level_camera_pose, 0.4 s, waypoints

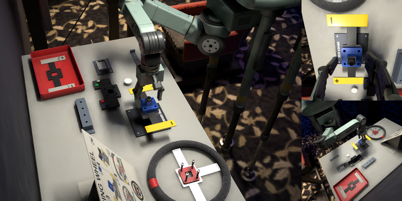R 25 875 869, 0 100 0, -95 0 -32, 71. Base. Camera 1844, 3 71 70, 100 -4 0
R506719467500600500405500468071 B500500500

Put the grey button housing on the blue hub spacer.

R502713471500600500405500468086
